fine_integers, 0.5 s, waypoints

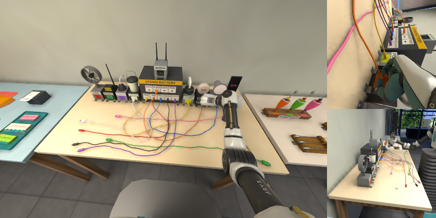R 676 -221 36, 69 7 -72, 1 99 11, 3, tips 21 33 106, 18 58 108, 6 46 63, -10 44 55, -22 42 50. Base. Camera 94 4 583, 67 6 -74, 8 -100 -1
67592,-22072,3552,664,23721,1189,345,2064,3347,10637,1830,5831,10766,648,4553,6283,-988,4361,5542,-2181,4189,5044,0,0,0

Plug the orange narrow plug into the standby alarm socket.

67752,-22074,3369,698,23733,1164,5,2048,3847,10437,1929,5333,10568,650,4551,6293,-1032,4322,5566,-2218,4192,5086,-11,21,-1
